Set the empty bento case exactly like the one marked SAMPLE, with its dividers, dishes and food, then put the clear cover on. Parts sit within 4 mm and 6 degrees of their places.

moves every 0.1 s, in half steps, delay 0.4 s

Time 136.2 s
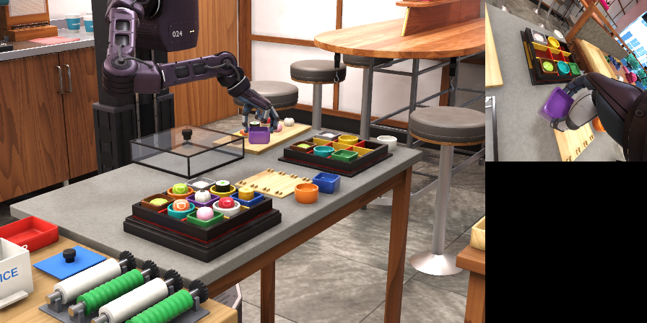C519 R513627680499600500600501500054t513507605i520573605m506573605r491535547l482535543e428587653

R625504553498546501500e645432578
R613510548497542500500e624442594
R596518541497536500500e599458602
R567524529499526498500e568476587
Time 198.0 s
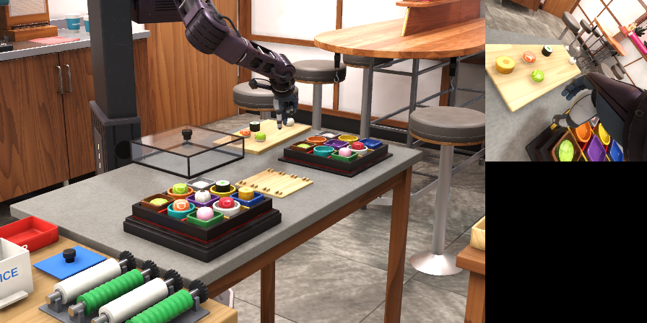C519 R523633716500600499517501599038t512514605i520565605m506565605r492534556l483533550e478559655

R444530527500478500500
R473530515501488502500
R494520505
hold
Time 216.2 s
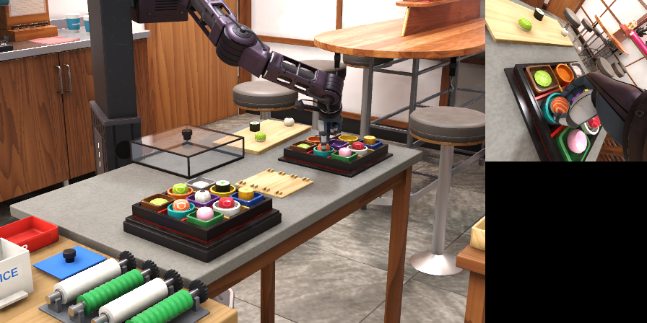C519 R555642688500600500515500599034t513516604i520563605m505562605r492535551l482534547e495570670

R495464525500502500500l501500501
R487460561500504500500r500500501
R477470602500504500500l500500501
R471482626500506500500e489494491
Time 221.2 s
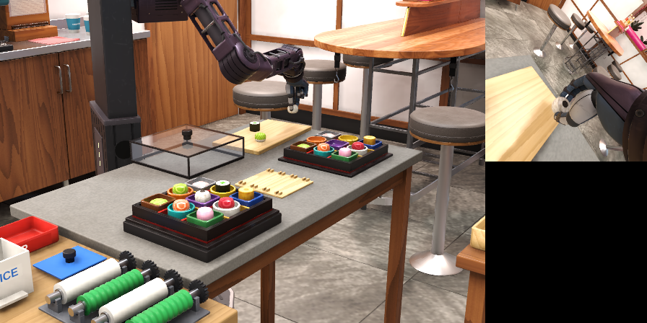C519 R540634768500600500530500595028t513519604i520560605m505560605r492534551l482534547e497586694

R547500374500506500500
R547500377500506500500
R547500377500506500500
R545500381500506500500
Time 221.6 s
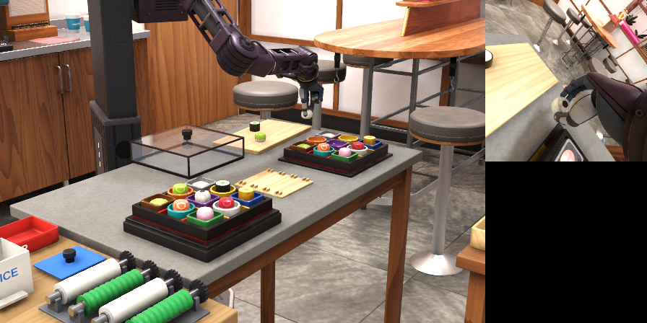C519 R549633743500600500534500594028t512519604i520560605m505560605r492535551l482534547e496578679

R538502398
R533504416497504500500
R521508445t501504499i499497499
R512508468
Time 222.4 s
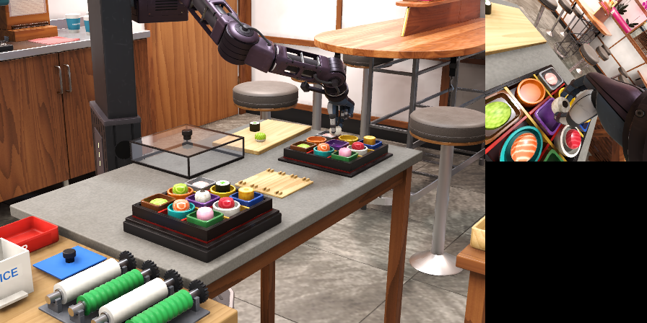C519 R565634703500600500540500592028t513519604i520560605m505559605r492535551l482534547e496569671

hold
R498510501500502500500
R498520501
R500528503
R500528503
R500522503
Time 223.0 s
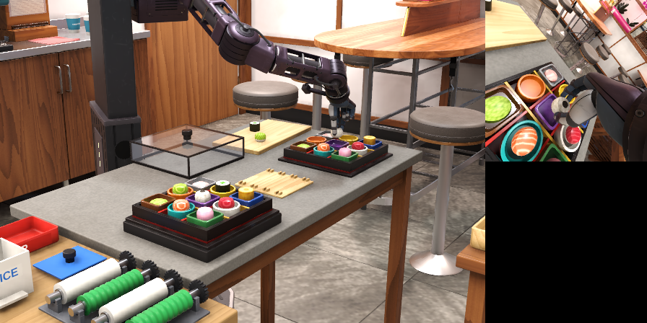C519 R565635702500600500540500592028t513518604i520559605m505559605r492535551l482534547e497569671

R498514501
hold
hold
hold
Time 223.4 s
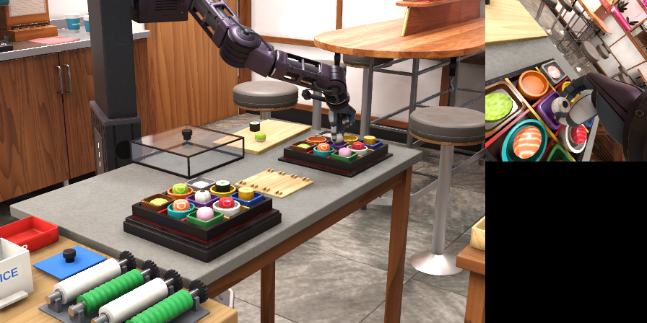C519 R565640702500600500541500591028t513518604i520559605m505559605r492535551l482534547e497572674

hold
Rt500503500i500499500
Rt500501500m500499500
Rt500499500i500501500m500501500
Rt500497500i500503500m500504500
Rt500497500i500504500
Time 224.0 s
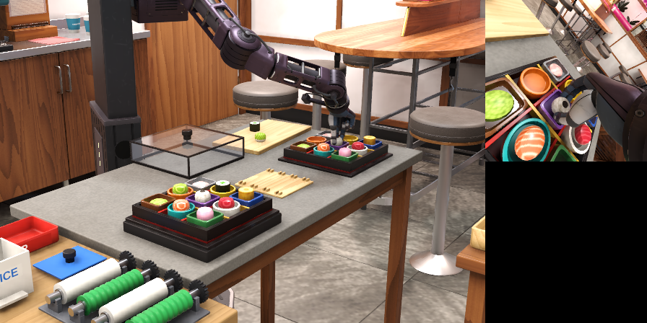C519 R566642702500600500541500591028t513518604i520559605m505559605r492535551l482534547e498573675

Ri500502500m500504500
Ri500502500r500500502l500500501
Rr500499503
R497498503l500500501
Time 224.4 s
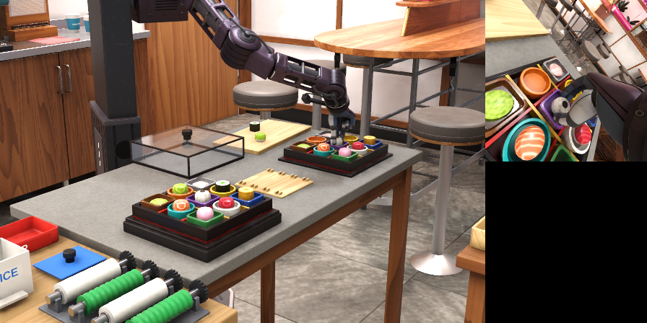C519 R565642702500600500541500591032t513517604i520561605m505561605r492535551l482534547e498573675

R495486504l500500501
R491474511r500500502l500500501
R472468532500498500500l500500501
R448468556500496500500l500500501
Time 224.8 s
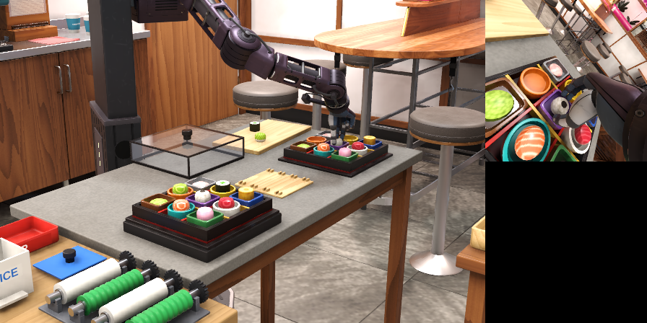C519 R565642702500600500541500591037t513515604i520564605m505565605r492534553l482534547e498573675

R424478580500494500500
R413490592500494500500
R409498600503494500500
R409498600501494502500l500499501
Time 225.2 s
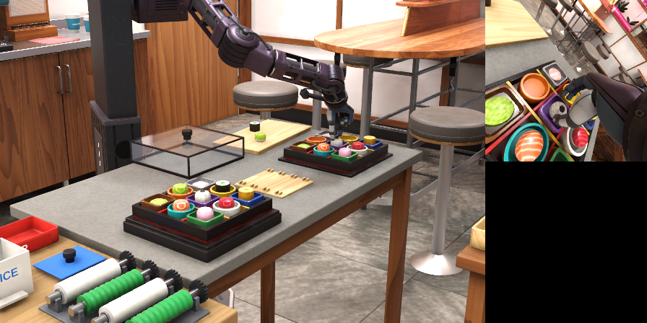C519 R564638704500600500540500591037t513514604i520564605m505565605r492534555l482534548e495571672

R408498601501494502500
R407500600500494500500
R408500598500494500500
R408500598501494502500
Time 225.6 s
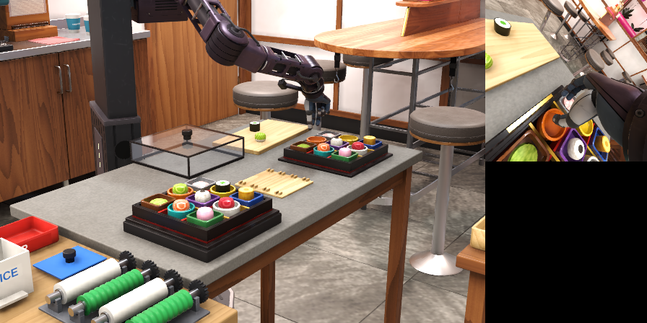C519 R548635721501600499537500593037t513514604i520564605m505565605r492534556l482534549e489569666

R411500599501494502500
R414504593500494500500
R426510580
R442516564500496500500
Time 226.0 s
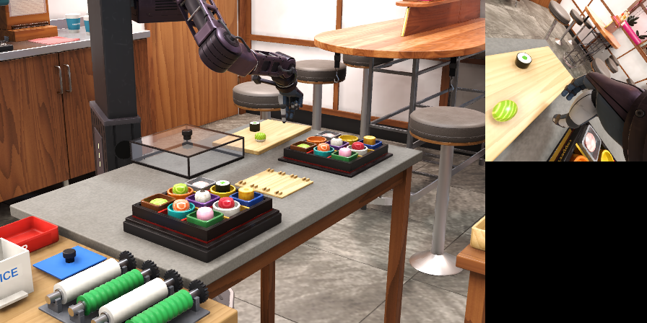C519 R530635740501600499533501594037t513514604i520564605m505565605r492534556l482533550e484574668

R464522541
R481524521
R494518508
hold
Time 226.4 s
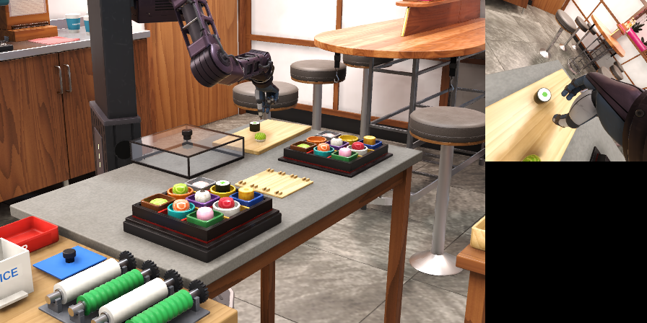C519 R513636758500600500530500596037t513514604i520564605m505565605r492534556l482533550e478585677

hold
R500500500
hold
hold
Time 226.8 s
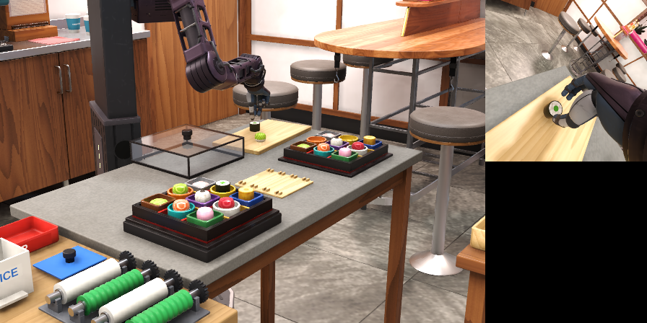C519 R508640763500600500528500596037t513514604i520564605m505565605r492534556l482533550e475590681

R500514500t500498500i500502500m500502500
R501526502
R501532502t500498500
R501528502
R498518501
hold
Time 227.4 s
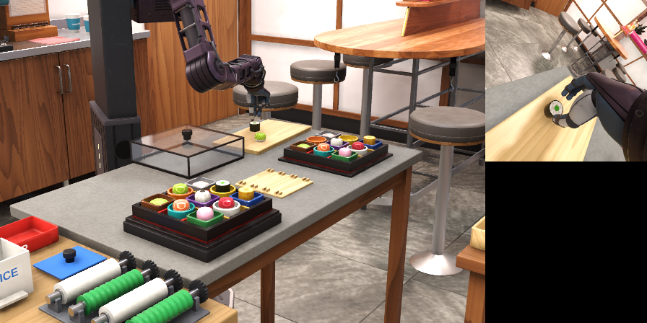C519 R508641763500600500528500596038t513514604i520565605m505565605r492534556l482533550e475590681

hold
R500500503
hold
Rt500506500i500495500m500495500
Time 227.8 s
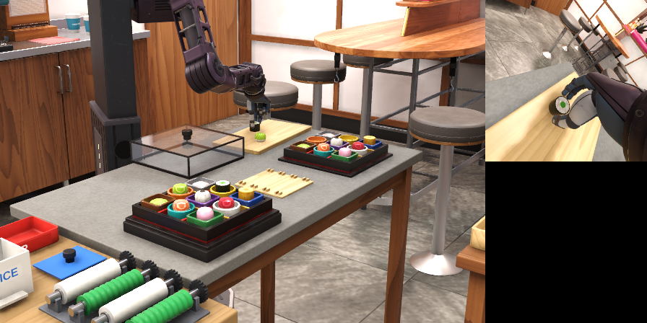C519 R508646763500600500528500596041t513512604i520566605m505567605r492534556l482533550e474590682

hold
Rm500495500
Rt500504500i500496500m500495500
Rt500504500i500496500m500495500
Rt500499500i500496500m500499500
Rt500504499i500499500m500499499r500500499
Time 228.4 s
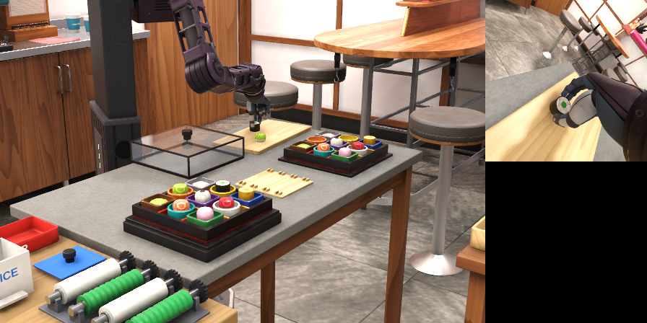C519 R508647763500600500528500596034t513516604i520562605m505563605r492534556l482533550e474591682

Rt500506499m500499499r500500498l501501498
Rm500497499r500500497l501500498
Ri499498499l500500498
R498492501r500500498l500500498
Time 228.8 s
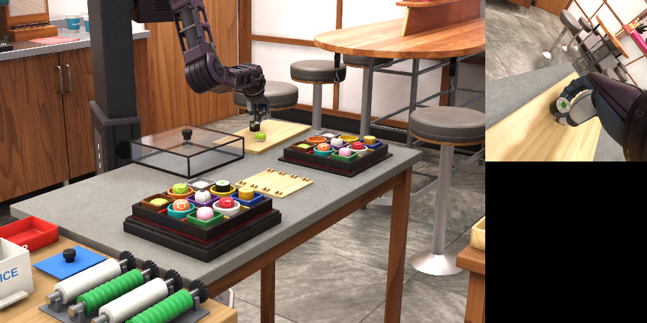C519 R508647763500600500528500596030t513517605i520559605m505559606r492534556l482533550e474591682

R498476501
R506454498
R519430489
R545430469500502500500i500498500r500501499e533468468
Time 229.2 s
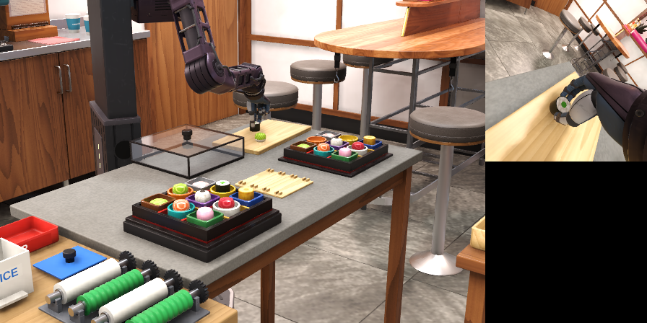C519 R508647763500600500528500596029t513519604i520560605m505560605r492534553l482533548e474591682

R576454447500504500500
R603478429500506500500
R613492420500506500500
R613496420500506500500
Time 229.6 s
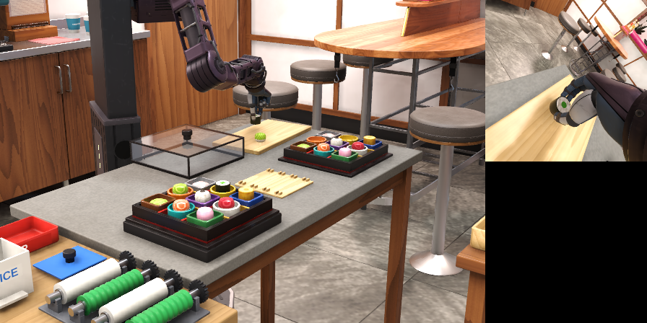C519 R510638762500600500529500596028t513518604i519560605m505559605r492534552l482533547e476588680

R612498421500506500500
R613498420500508500500
R612500421499508498500
R610500423499506498500
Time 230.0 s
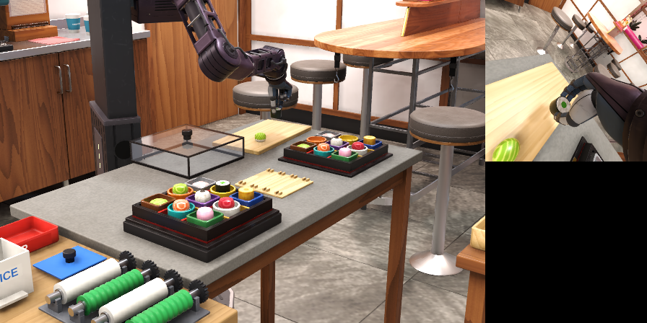C519 R527632749500600500531500595028t513518604i520560605m505559605r492535551l482533547e485579673

R610500423499506498500
R600500429500506500500
R585502439
R564506455499504498500
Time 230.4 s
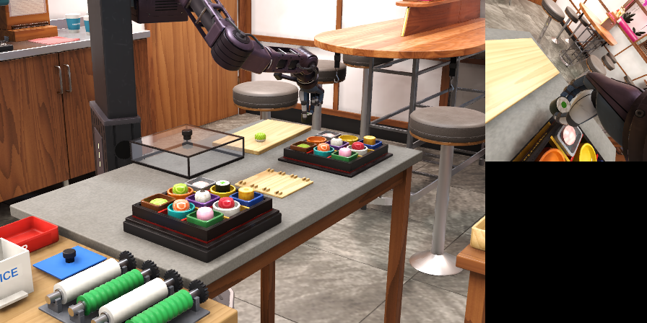C519 R550632733500600500536500593028t513518604i520560605m505559605r492535551l482533547e493572671

R540510470
R519510486
hold
R500500500
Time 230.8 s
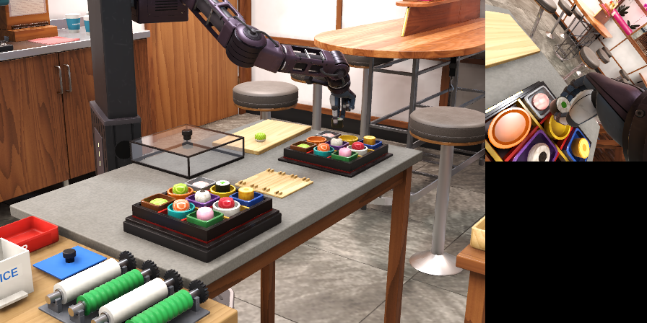C519 R570632719500600501539500592028t513518604i520560605m505559605r492535551l482533547e502572678

hold
hold
hold
hold
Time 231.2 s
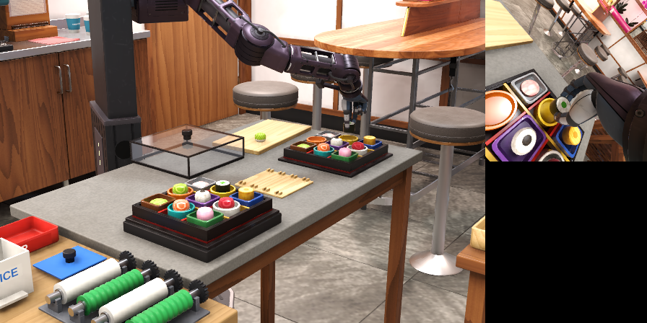C519 R576634715500600500540500592028t513518604i520560605m505559605r492535551l482533547e506572683

R496498501
hold
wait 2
R498510501
R498522501
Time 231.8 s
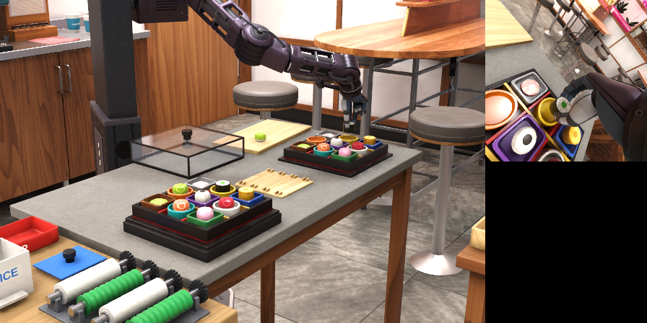C519 R576634715500600500540500592028t513518604i520560605m505559605r492535551l482533547e506572683

R497530503
R497530503
R497524500
R498516501
hold
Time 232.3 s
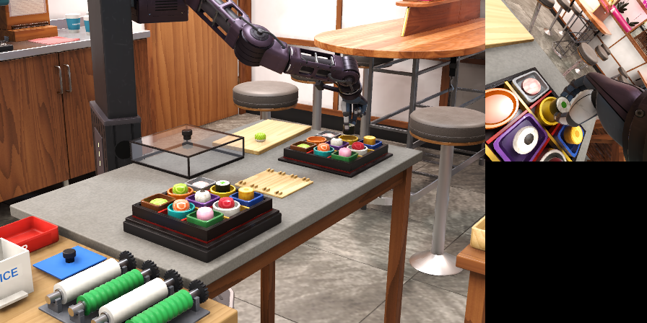C519 R576636715500600500540500592028t513518604i520560605m505559605r492535551l482533547e506572684

hold
hold
Rt501504500i500499500m500498500
Rt500501500m500499500
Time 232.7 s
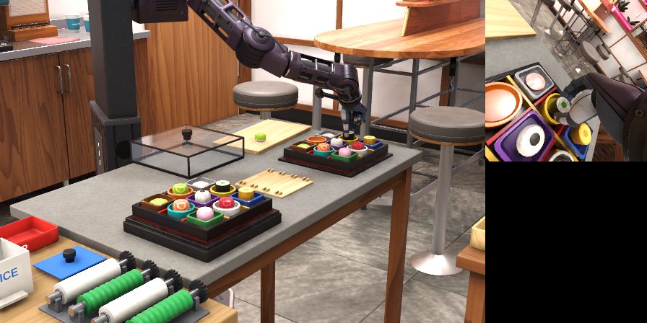C519 R576641715500600500540500592028t513518604i520560605m505559605r492535551l482533547e507574687

Rt500499500i500501500m500501500
Rt500497500i500503500m500503500
Rt500496500i500505500m500505500
Ri500503500
Rr500500502l500500501
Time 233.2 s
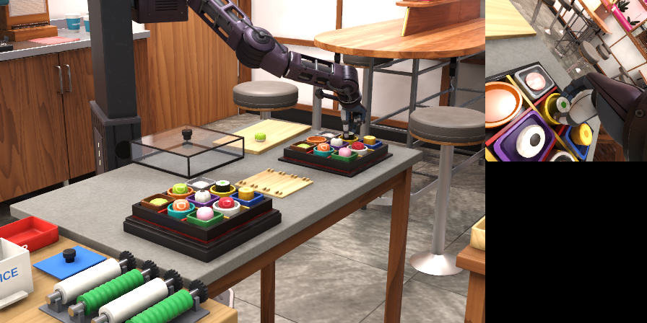C519 R576641715500600500540500592029t513518605i520560605m505560605r492535551l482533547e507574687

hold
R496498501i500501500l500500502
R491486502r499500502
R481472506
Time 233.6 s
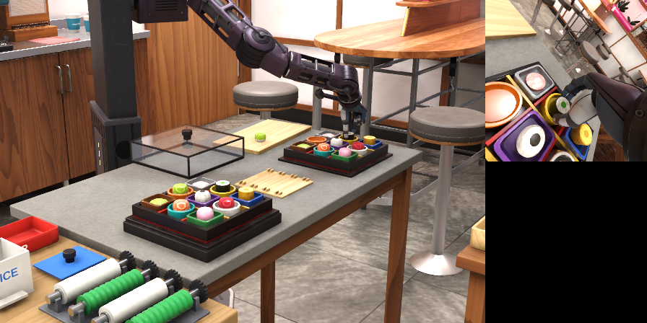C519 R576641715500600500540500592037t513514605i520564605m505564606r492535551l482533547e507574687

R449466515500496500500l500500501
R412472526500494500500r500500501l500500501
R378482537501492502500
R362492543501492502500r500499501
R355498544501492502500
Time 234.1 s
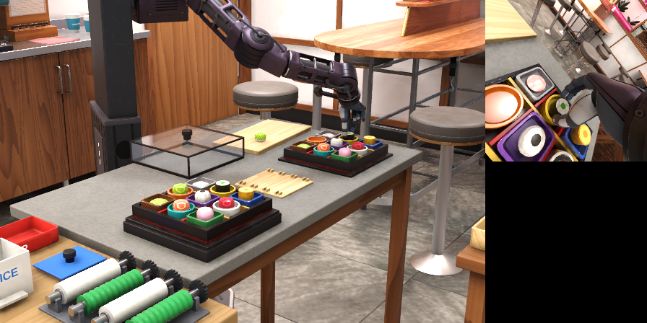C519 R574639715500600500540500592039t513514605i520565605m505565606r491534554l482533549e505574684

R358500544501492502500
R360500543501492502500
R362502543501492502500
R380508538501494502500
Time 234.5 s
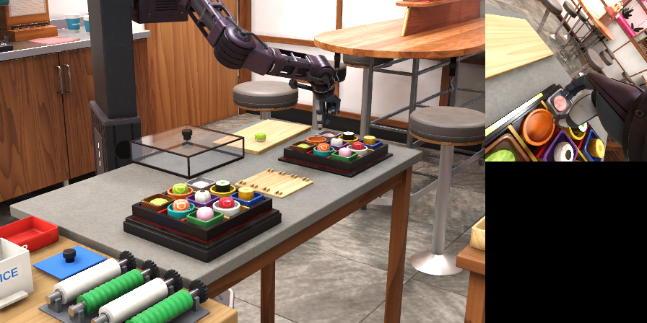C519 R554635721500600499536501593039t513514605i520565605m505565606r491534555l482533550e492571669

R400514531501494502500
R436522521
R468524512500498500500
R488518505
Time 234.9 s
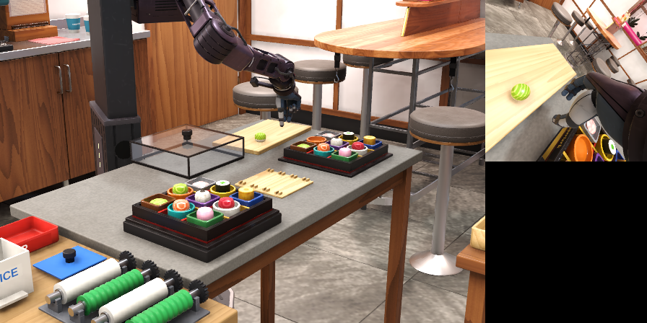C519 R526635729500600500531500595039t513514605i520565605m505565606r491534556l482533550e481566660

R497510503
hold
hold
hold
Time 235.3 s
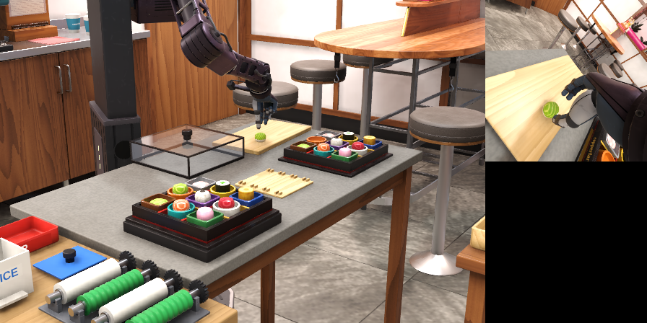C519 R512639733500600500529500596039t513514605i520565605m505565606r491534556l482533550e474569660

hold
hold
R501500502
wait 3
R500514503
R501528504
